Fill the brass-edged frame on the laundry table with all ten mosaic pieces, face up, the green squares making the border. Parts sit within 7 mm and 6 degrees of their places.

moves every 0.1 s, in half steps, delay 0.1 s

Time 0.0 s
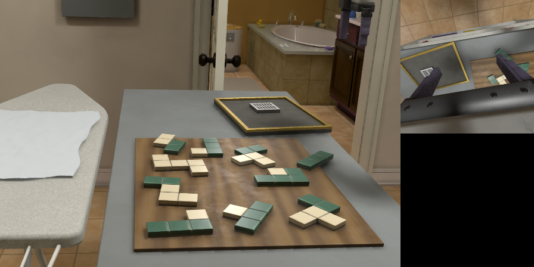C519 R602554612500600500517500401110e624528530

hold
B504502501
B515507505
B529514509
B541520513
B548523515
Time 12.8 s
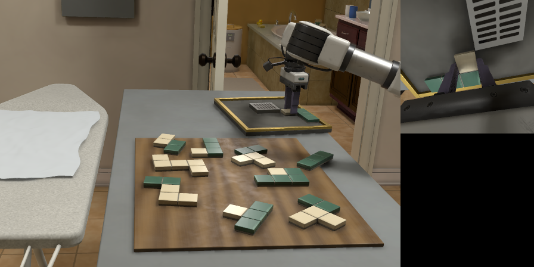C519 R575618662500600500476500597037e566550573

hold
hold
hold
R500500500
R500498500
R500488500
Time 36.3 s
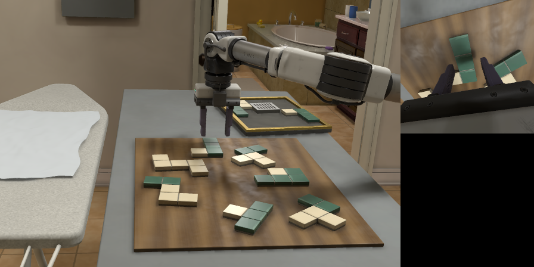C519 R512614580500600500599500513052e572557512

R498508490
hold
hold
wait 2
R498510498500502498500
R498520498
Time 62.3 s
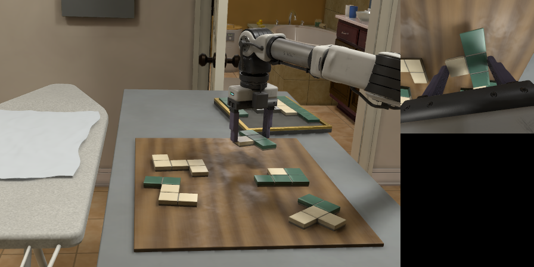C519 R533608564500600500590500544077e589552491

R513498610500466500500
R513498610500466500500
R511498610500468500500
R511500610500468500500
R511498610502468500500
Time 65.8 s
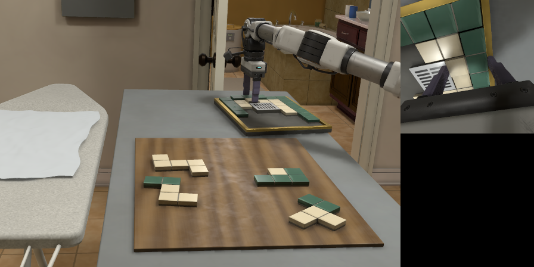C519 R545617690499600500475500597077e579559606

hold
hold
hold
R502500500500500500510
hold
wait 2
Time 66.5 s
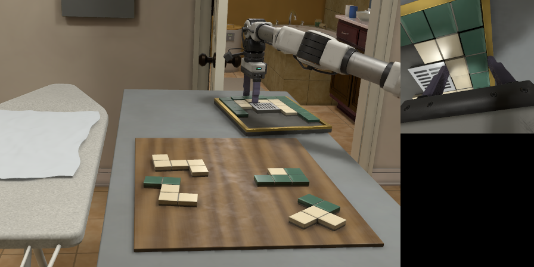C519 R546617690499600500475500597077e579559606

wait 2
R500498500
R500490500
R500480498500500500464
R496476486
R489478472
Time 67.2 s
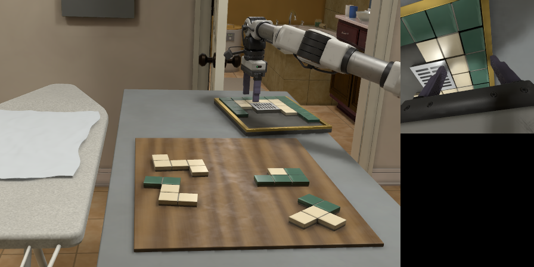C519 R546615690499600500475500597087e579558606

R481480451
R476484433
R469488417500502498500
R465492407
R461494401498502500500
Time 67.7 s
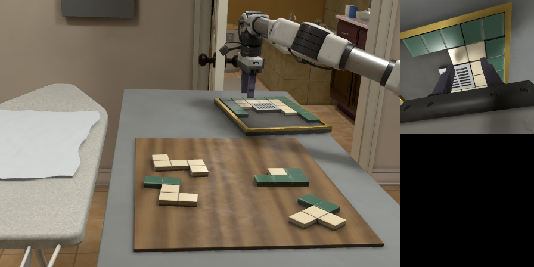C519 R540610676499600501476499597051e571552590

R461496399498502500500
R461500399
R461500399
R461500399500502500500
R461500397
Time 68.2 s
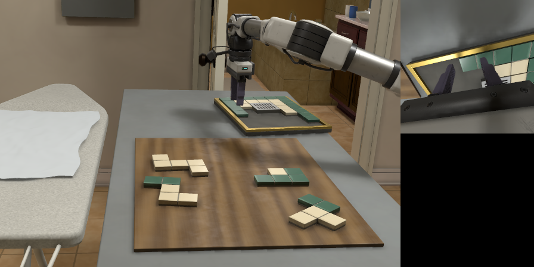C519 R530610648500600500477500597051e565548564

R461500397
R461500399498502498500
R461500399
R461500399500502500500
R459500399
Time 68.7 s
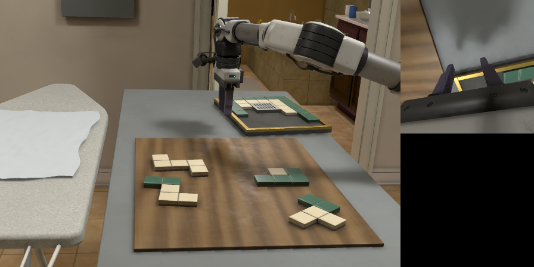C519 R520609623500600500478500598051e565546542

R459500399
R461500399
R461500399498502500500
R461500399
R461502399500502500500
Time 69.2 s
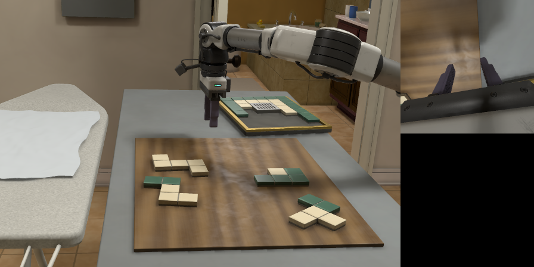C519 R509609592500600500480500598051e569547525

R459502397
R459502399
R461506401
R463510405500502500500
R467514415
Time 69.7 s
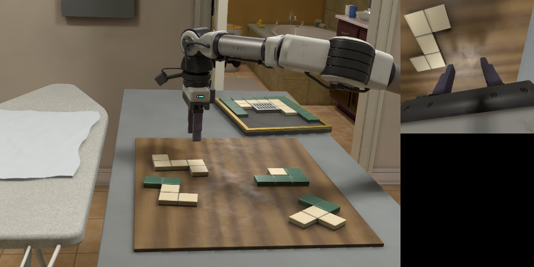C519 R498610564500600500481500598051e573550513

R470516427498502500500
R480518445
R487518464
R493512482
hold
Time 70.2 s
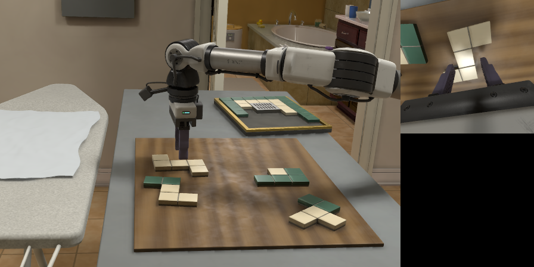C519 R492615546501600500482500598051e574554509

hold
R500500500
R500502500
R500510500
R500520502502500502500
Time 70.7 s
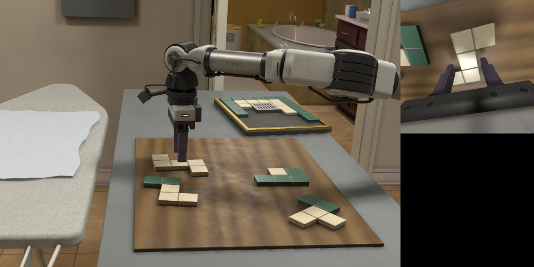C519 R491616545500600499482501598051e574554509

R498522502
R500518500
R500510500
R500504500
hold
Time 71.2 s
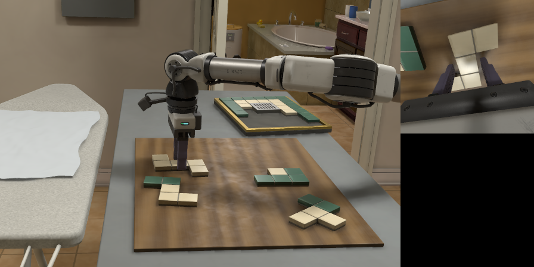C519 R491620546500600500482500598051e574556508

R500500500500500500473
hold
hold
hold
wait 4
R500486500
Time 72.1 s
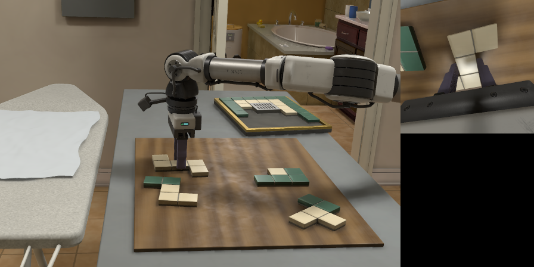C519 R491620545500600500482500598037e574557508

R500472502
R506462512
R515462526
R527466543
R536470559500498500500
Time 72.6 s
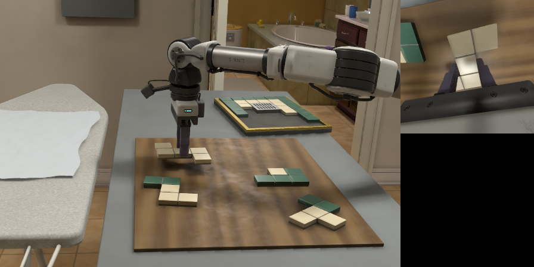C519 R493613548500600500482500598037e574553509

R544478573
R549484586
R551490590500498500500
R553492592
R555496592500498498500e487500526
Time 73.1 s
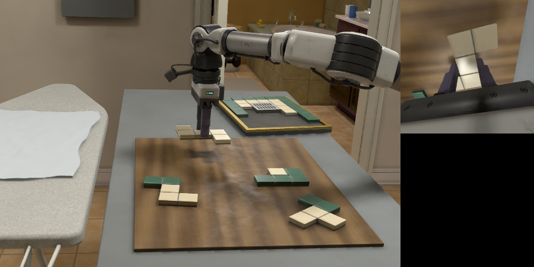C519 R506608571499600500480500598037e575547512

R553498594e481514527
R553500592e481508533
R553500592500498500500
R553498592
R553498592
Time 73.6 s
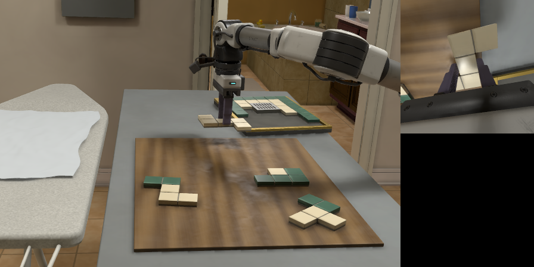C519 R520608597499600500479500598037e571547520

R553500592
R553498592500498500500
R553498592e482512559
R553498592e478528561
R553500592502498500500
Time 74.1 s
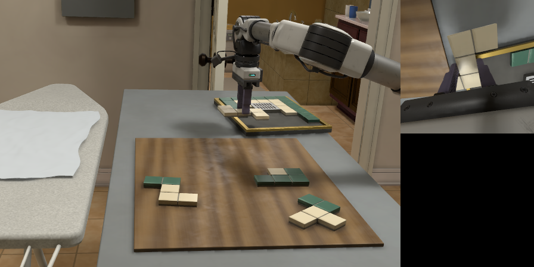C519 R535608622499600500478500597037e567546536

R553502592
R551504590
R549508588
R544512577500498500500
R538516565
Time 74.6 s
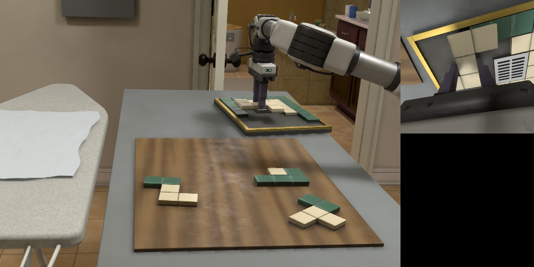C519 R547609645499600500477500597037e564549556

R528516549
R519516533
R509510516
hold
hold
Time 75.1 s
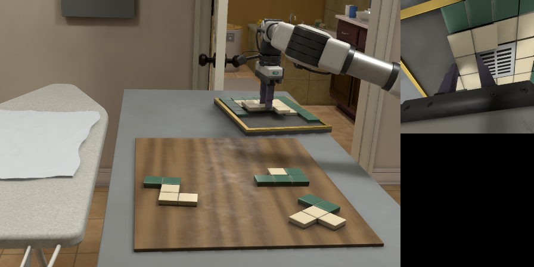C519 R554613657499600500476500597037e564551567

hold
R500500500
R500504500500498500500
R502506500
R502508500
R500508500
